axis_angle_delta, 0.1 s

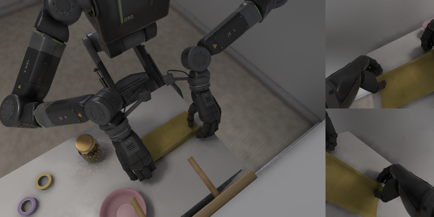R 517 -251 26, 3 4 -100, 100 0 3, 28, tips 15 25 124, 21 68 125, 4 68 125, -13 69 121, -27 71 109. L 517 -61 25, 4 -28 -96, -100 0 -4, 28, tips 15 -26 124, 21 -68 125, 4 -68 125, -12 -69 121, -28 -71 109. Camera 725 -305 660, -45 27 -85, 57 82 -3

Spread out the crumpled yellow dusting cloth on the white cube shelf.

right position: 0.0 0.0 0.0; gripper: 2.1; thumb: 0.0 0.3 0.0; index: 0.0 -0.5 0.0; middle: 0.0 -0.5 0.0; ring: 0.0 -0.5 0.0; little: 0.0 -0.4 0.0
left position: 0.0 0.0 0.0; gripper: 2.0; thumb: 0.0 -0.4 0.0; index: 0.0 0.4 0.0; middle: 0.0 0.5 0.0; ring: 0.0 0.5 0.0; little: 0.0 0.5 0.0
